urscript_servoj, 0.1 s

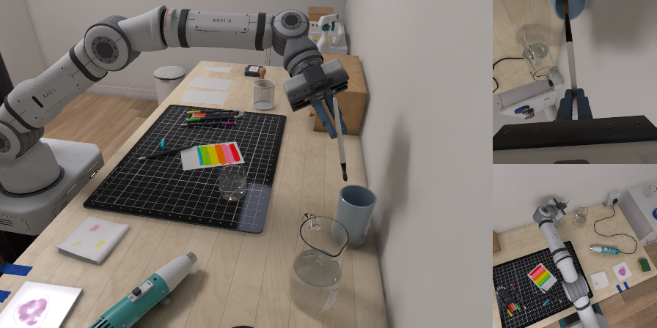R joints -5 49 42 -54 65 100, 861 -99 290, 48 -69 -54, 87 30 39, 8. Torso joints 329. Camera 801 -666 590, -15 81 -57, 98 19 1
servoj([-0.0799, 0.8479, 0.7300, -0.9395, 1.1295, 1.7500])
rq_move(238)
set_torso([0.329])

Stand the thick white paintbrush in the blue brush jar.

servoj([-0.0693, 0.9533, 0.5595, -0.9557, 1.1123, 1.6205])
rq_move(255)
